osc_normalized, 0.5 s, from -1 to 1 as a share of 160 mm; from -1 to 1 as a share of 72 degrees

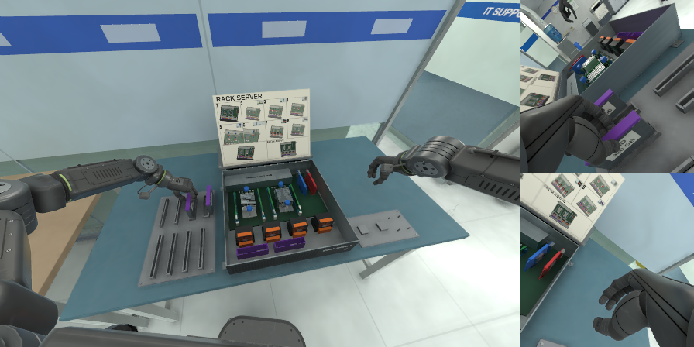R 543 -334 216, 0 0 -100, 100 0 0, 18, tips 13 24 104, 20 54 106, 5 55 105, -8 34 55, -18 33 50. L 512 321 69, 1 0 -100, -25 97 0, 8, tips 13 -28 104, 21 -49 105, 5 -49 105, -8 -28 56, -18 -34 44. Base. Camera 134 6 635, 69 6 -72, 8 -100 0

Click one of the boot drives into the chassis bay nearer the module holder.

[0.000, 0.000, 0.000, 0.000, 0.000, 0.000, 0.56, 0.000, 0.000, 0.000, 0.000, 0.000, 0.000, 0.000, 0.000, 0.000, 0.000, 0.000, 0.000, 0.000, 0.000, 0.000, -0.047, -0.081, 0.384, -0.001, 0.001, -0.060, 1.00, 0.000, 0.000, 0.000, 0.000, 0.000, 0.000, 0.000, 0.000, 0.000, 0.000, 0.000, 0.000, 0.000, 0.000, 0.000, 0.000, 0.000, 0.000]
